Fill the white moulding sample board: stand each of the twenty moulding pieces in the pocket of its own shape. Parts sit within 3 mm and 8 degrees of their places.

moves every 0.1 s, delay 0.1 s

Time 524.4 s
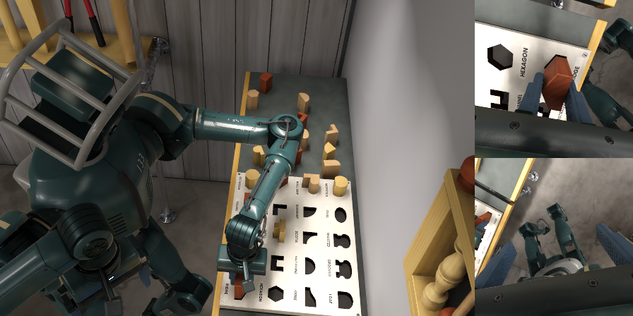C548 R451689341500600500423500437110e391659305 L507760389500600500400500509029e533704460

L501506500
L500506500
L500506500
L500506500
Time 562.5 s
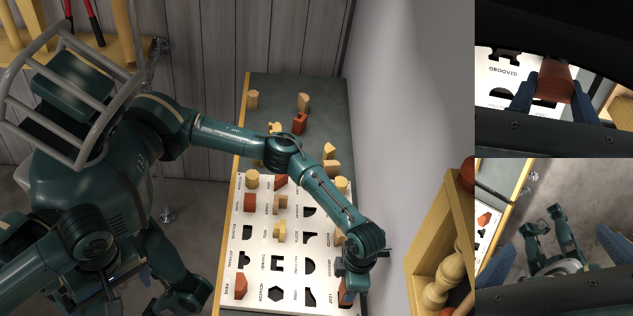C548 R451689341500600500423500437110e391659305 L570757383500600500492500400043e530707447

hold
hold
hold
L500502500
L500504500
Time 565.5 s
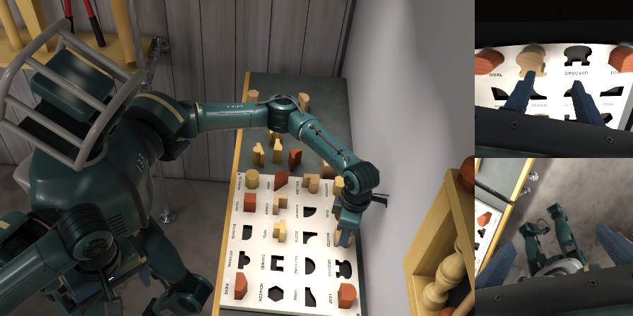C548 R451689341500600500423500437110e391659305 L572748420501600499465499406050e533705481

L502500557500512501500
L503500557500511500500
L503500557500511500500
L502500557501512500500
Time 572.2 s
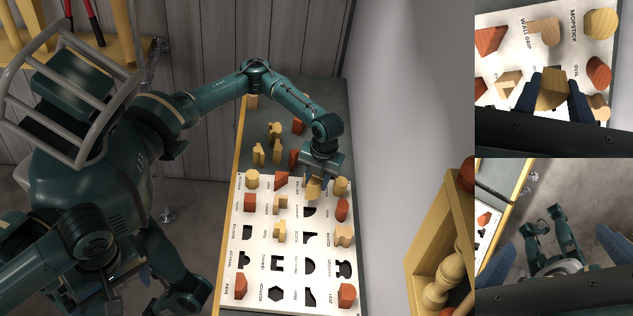C548 R451689341500600500423500437110e391659305 L557749456500600500591500458035e516704518

L497518493500481500500
L498518495500483500500
L499515497500486500500
L499511499500490500500
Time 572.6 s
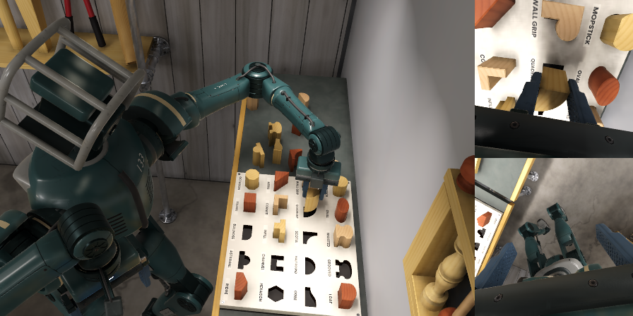C548 R451689341500600500423500437110e391659305 L556757453500600500599500484035e517706516

L500505500500494500500
hold
L500500500
hold
hold
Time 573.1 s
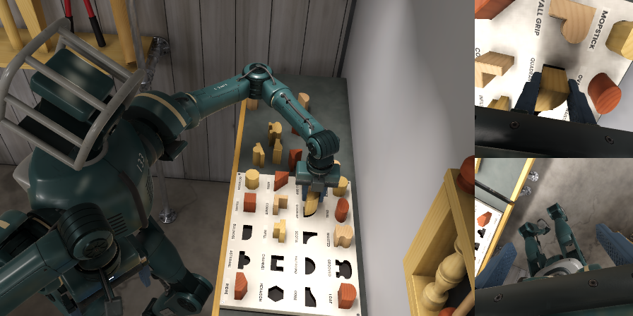C548 R451689341500600500423500437110e391659305 L556759453500600500600500491035e517707516

hold
L500501500
L500503500500501500500
L500505500
L500506500
L500506500
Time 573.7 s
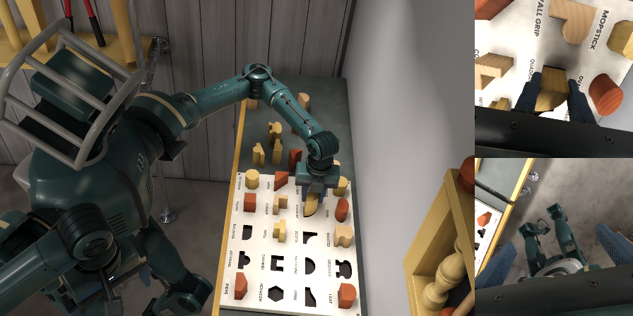C548 R451689341500600500423500437110e391659305 L556760453500600500600500491035e517707516

L500505500
L500506500
L500506500
L500506500
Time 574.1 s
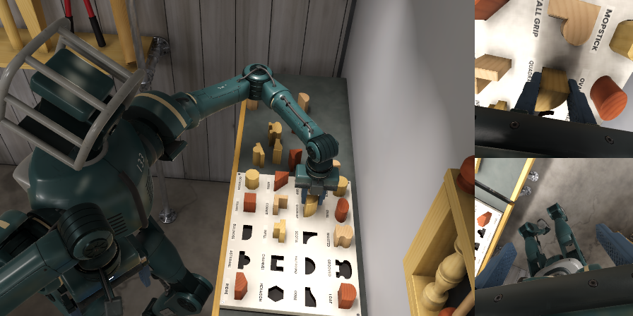C548 R451689341500600500423500437110e391659305 L556762453500600500600500491035e517708516

L500505500
L500505500500500500511
L500504500
hold
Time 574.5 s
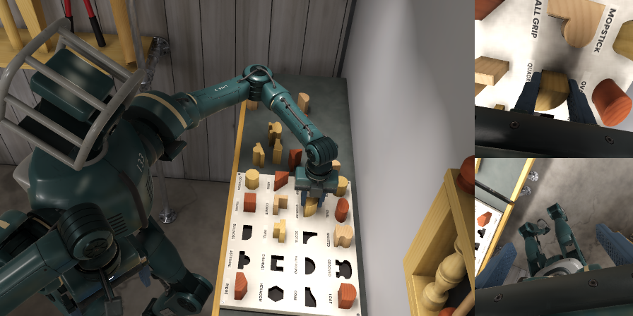C548 R451689341500600500423500437110e391659305 L556765453500600500600500491039e517708516

hold
hold
hold
L500483500
L501469504500499500500e499489503
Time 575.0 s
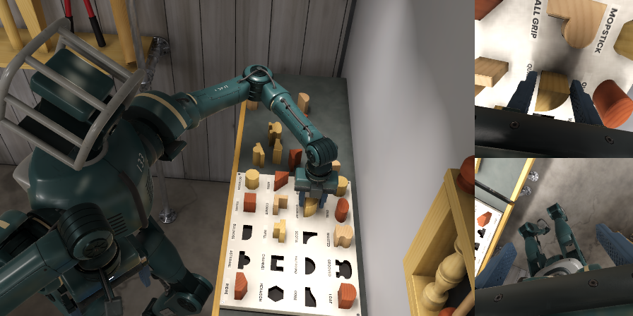C548 R451689341500600500423500437110e391659305 L556765453500600501600500490046e517708516

L500472522500492500500
L500485542500484500500
L500494552500481500500
L499498554500480500512
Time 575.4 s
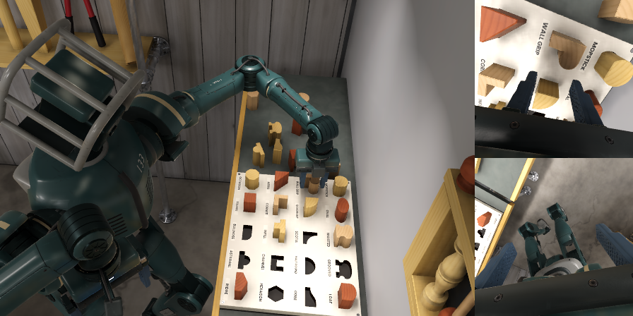C548 R451689341500600500423500437110e391659305 L556755465500600500600500506046e512704522

L499499555500480500500
L499500555500480500500
L500500554500480500500
L500500554501481500500
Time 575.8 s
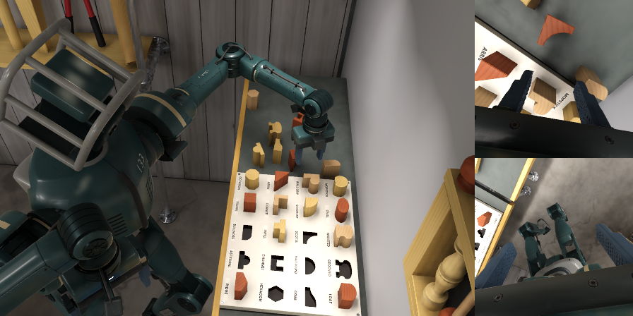C548 R451689341500600500423500437110e391659305 L556755488500600499594500535058e498701534

L499500554501481500500
L499501554500480500500
L499501555500480500500
L500501554500481500500e483499507
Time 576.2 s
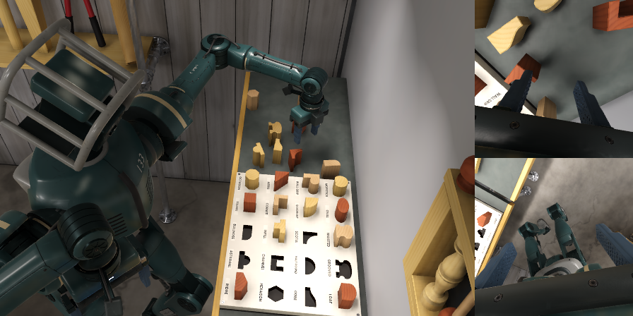C548 R451689341500600500423500437110e391659305 L556755512500600499579501561058e487698539

L500501551500482500500
L499501547501483500500
L499502538501486500500
L500502525500490500500
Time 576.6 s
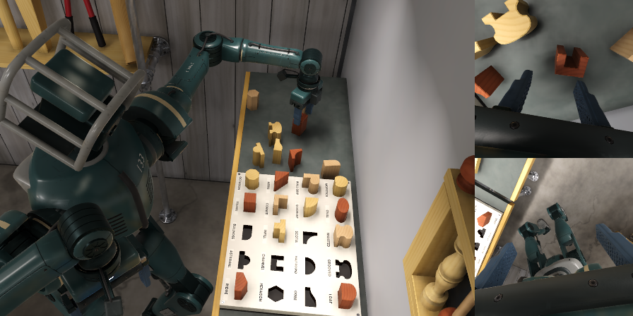C548 R451689341500600500423500437110e391659305 L556755533500600499560501580058e482698542

L500501513
hold
L500500500501500500500
hold
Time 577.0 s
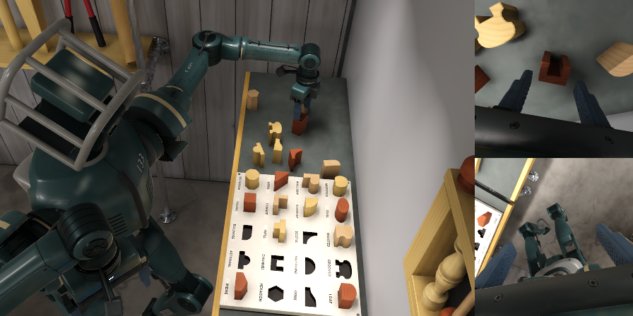C548 R451689341500600500423500437110e391659305 L556756538500600499555501584058e481697542

hold
L500508500
L500517500
L500522500
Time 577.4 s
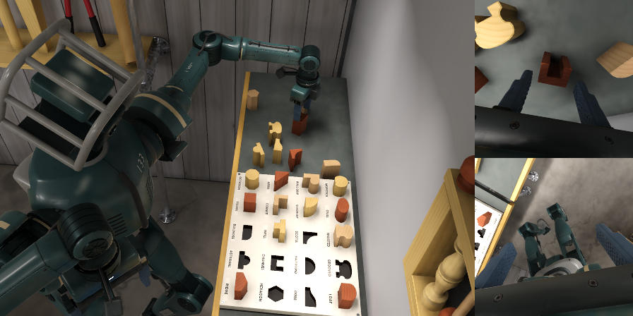C548 R451689341500600500423500437110e391659305 L556758538500600500555500584058e481697542

L500523500
L500518500
L500511500
L500505500
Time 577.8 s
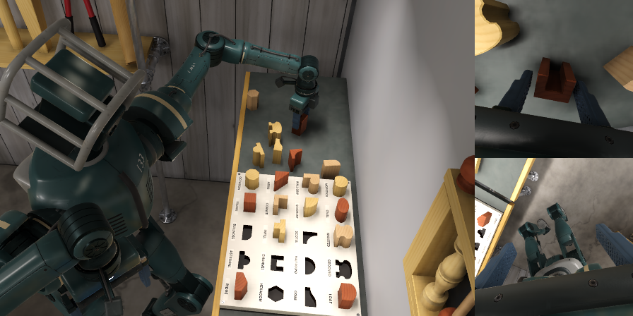C548 R451689341500600500423500437110e391659305 L556767538500600500555500584058e482698541

hold
hold
L500500500500500500472
hold
hold
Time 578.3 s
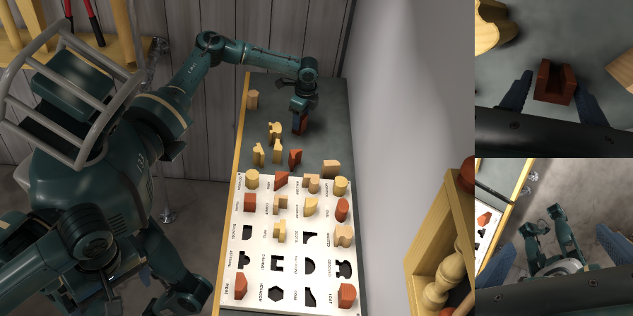C548 R451689341500600500423500437110e391659305 L556767538500600500555500584053e482698541

hold
L500498499500501500500
L500489498500505500500
L500478496500510500500
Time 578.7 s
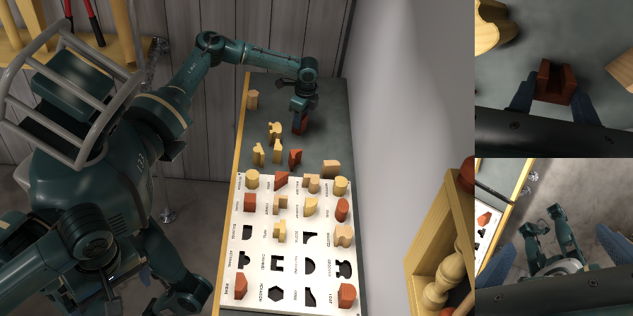C548 R451689341500600500423500437110e391659305 L556767538500600500555500583043e482698541

L498471490500515500500
L497469483500519500500
L495471476500520500500e495502502
L494476470500519500500
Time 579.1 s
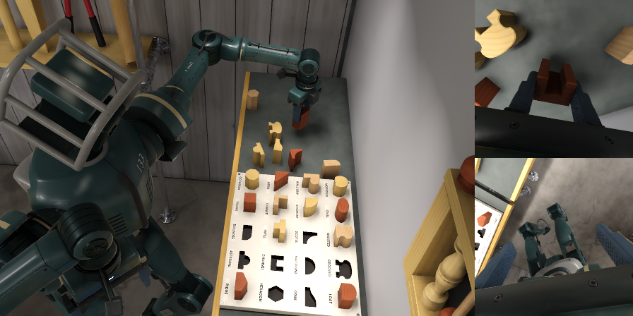C548 R451689341500600500423500437110e391659305 L555756534500600500572500570043e481697542

L494481466500519500500
L494485464500520501500
L494488463499520500500
L493491462499520500500
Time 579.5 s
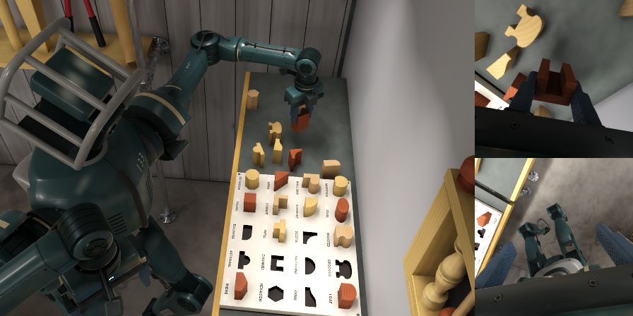C548 R451689341499600500423500437110e391659305 L552747520500600500589500546043e481697542

L492494461500519500500
L492496461500519501500
L493497461499519501500
L493498461499520500500
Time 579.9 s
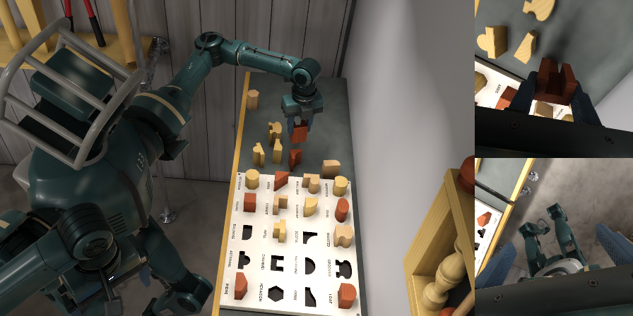C548 R451689341499600500423500437110e391659305 L549744503500600500598500518043e484698541

L493498461500520500500
L492499461500519500500
L492500461500519500500
L493500461500520500500
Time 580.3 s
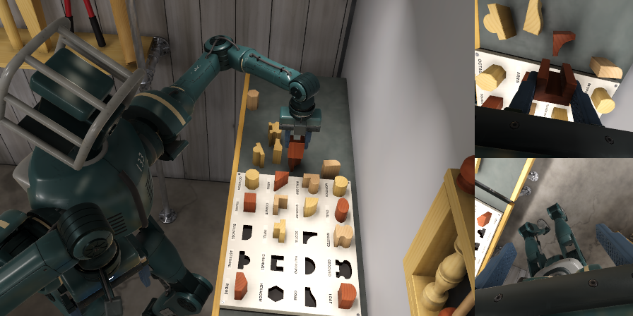C548 R451689341500600500423500437110e391659305 L546743486500600500599500489043e492699537

L493500462499520500500
L492500461499519500500
L493500461500519500500
L493500461500519500500
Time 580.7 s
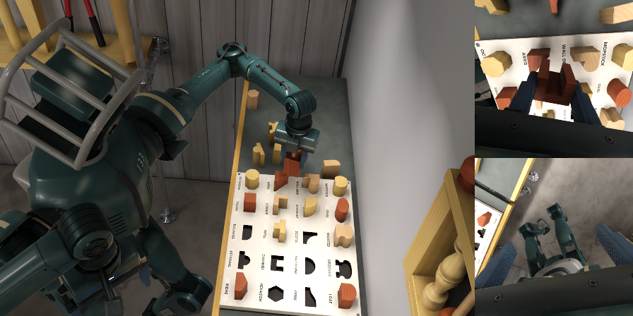C548 R451689341500600500423500437110e391659305 L542743470501600500592499460043e501701532

L493500461500520501500
L492500461500520500500
L492500461499519500500e525502473
L493500461499519500500e523499473
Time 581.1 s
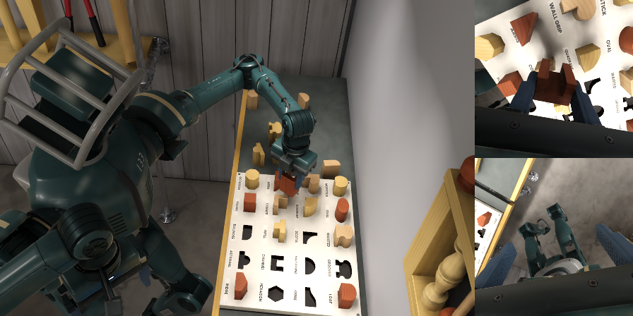C548 R451689341500600500423500437110e391659305 L539743453500600500576500435043e513704521

L493499461500519500500e523502470
L492500461500520500500e522504467
L492500461500520500500e520503467
L493501462500519500500e518501465
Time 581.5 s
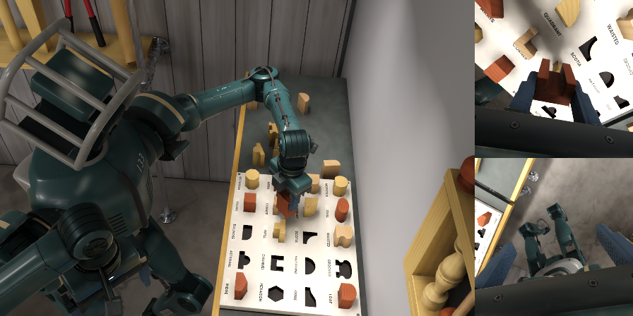C548 R451689341500600500423500437110e391659305 L535743436501600500554500416043e523704508

L493501461500519500500
L493502461499519500500
L493510465499520500500
L494519470500520500500
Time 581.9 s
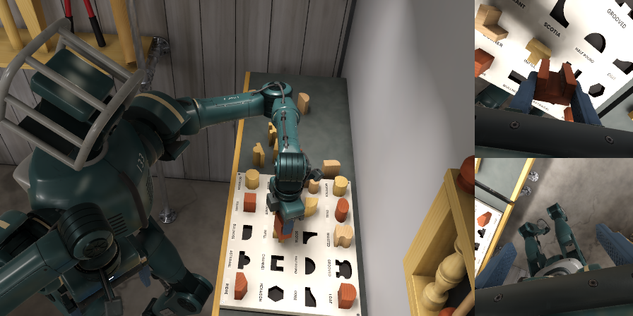C548 R451689341500600500423500437110e391659305 L532744419500600500527500404043e530705492

L496526478500518500500
L497529487499516500500
L498525494499513500500
L499518498500509500500
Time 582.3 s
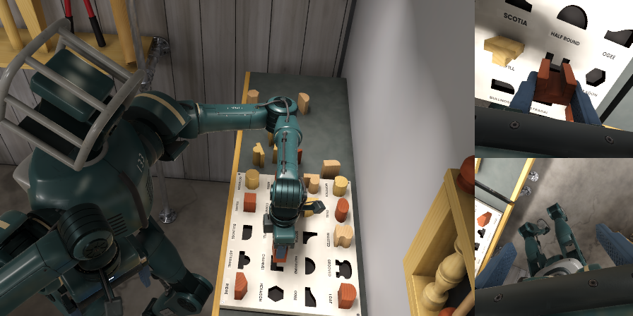C548 R451689341500600500423500437110e391659305 L530754409500600500500500400043e532710483

L500509500500505500500
L500503500
hold
hold
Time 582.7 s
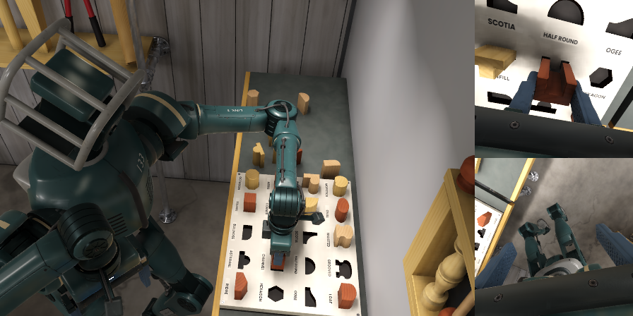C548 R451689341500600500423500437110e391659305 L530759408500600500491500400043e531712483

hold
hold
hold
L500499500
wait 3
L500501500
L500503501
L500504501
L500505500
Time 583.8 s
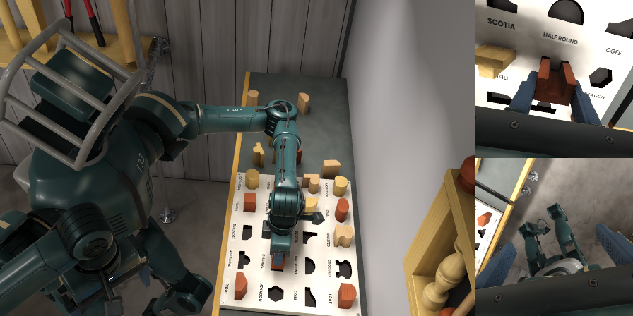C548 R451689341500600500423500437110e391659305 L530759408500600500491500400043e531712483

L500506500
L499506500
L500506500
L500506500
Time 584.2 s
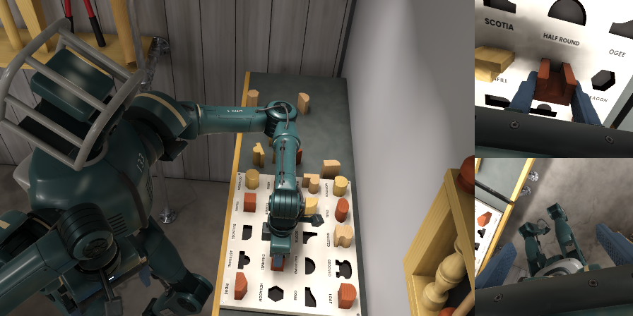C548 R451689341500600500423500437110e391659305 L530761409500600500491500400043e531713483

L500505500
L500505500
L500506500
L500505500500500499511
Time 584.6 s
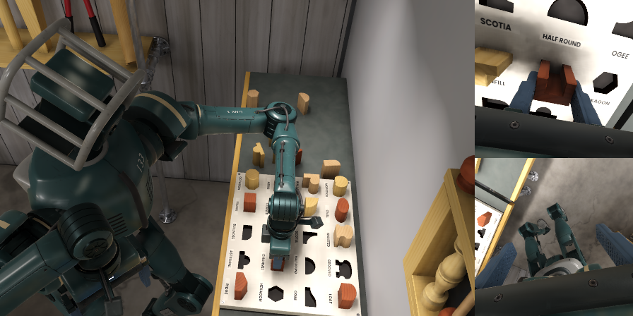C548 R451689341500600500423500437110e391659305 L530764409500600500491500400043e531715483

hold
hold
hold
hold
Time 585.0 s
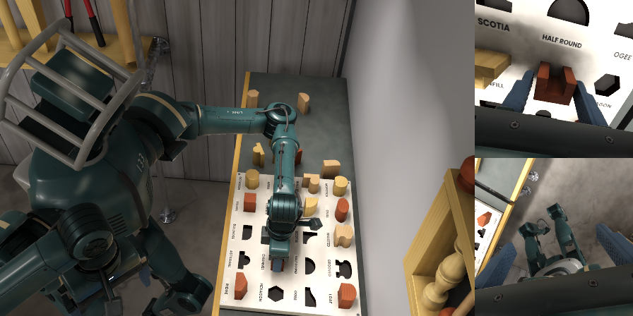C548 R451689341500600500423500437110e391659305 L530765408501600500491500400054e531715483

hold
L500486500
L500472501e502486500
L501461506e502480504
L503460514500499500500
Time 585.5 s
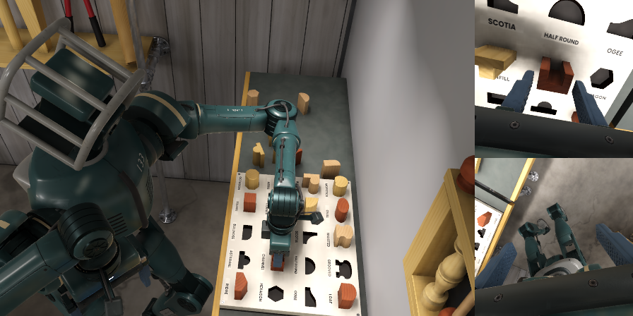C548 R451689341500600500423500437110e391659305 L530757409501600500491500400054e531712483

L506474532500497500500
L509491548500496500497
L510500556500496501500
L510500557501496501500
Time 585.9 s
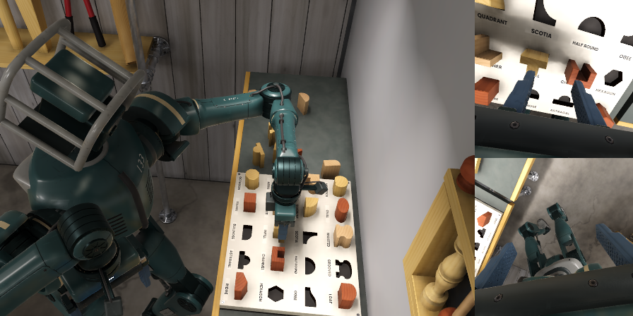C548 R451689341500600500423500437110e391659305 L533748424501600499495499400051e529707495

L509500556501496500500
L510500556500496500500
L510501556500496500500
L510501556501496500500
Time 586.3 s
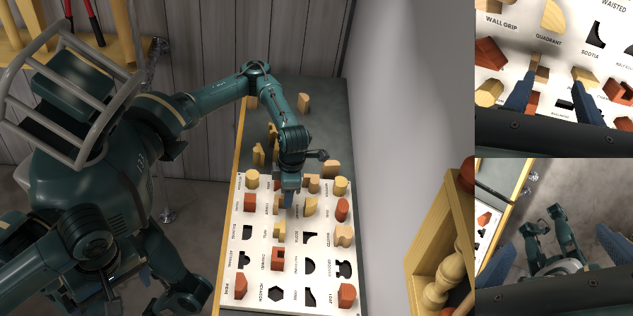C548 R451689341500600500423500437110e391659305 L537748449501600499501499400051e516705518

L510501556501496500500
L510502556501496500500
L510504555500496500500
L510505555500496500500
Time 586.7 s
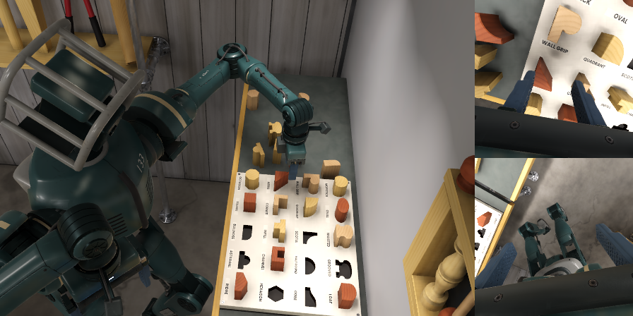C548 R451689341500600500423500437110e391659305 L542749473501600499507499400051e500701533

L509508552501496500500
L508511546501497500500e477495511
L505513532500498500500e486500506
L503512518500498500500e492499503
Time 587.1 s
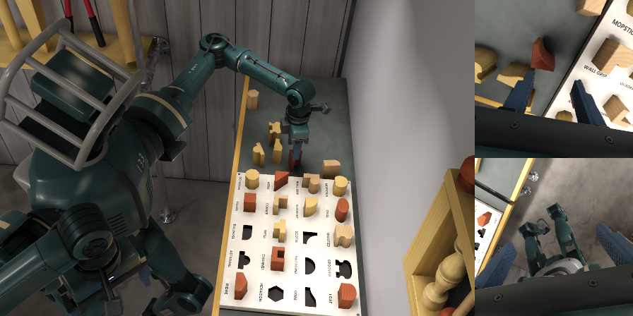C548 R451689341500600500423500437110e391659305 L546753494501600499512499401051e487698540

L501508508e497498501
hold
hold
hold
L501508499
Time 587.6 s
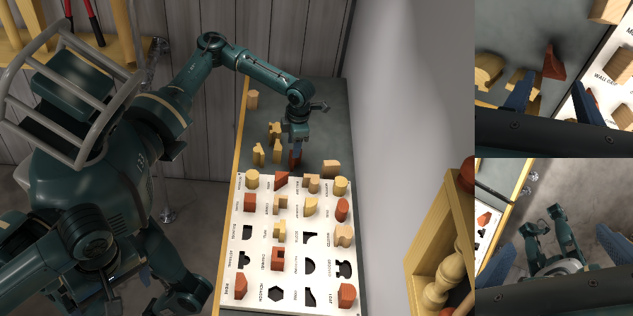C548 R451689341500600500423500437110e391659305 L546756497500600500514500401051e485698541

L501516499
L500522500
L500523501
L500518500
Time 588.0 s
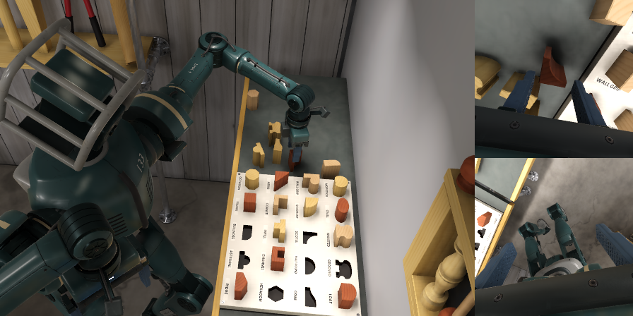C548 R451689341500600500423500437110e391659305 L546762497500600500514500401051e485698540

L500511500
L500505500
hold
hold
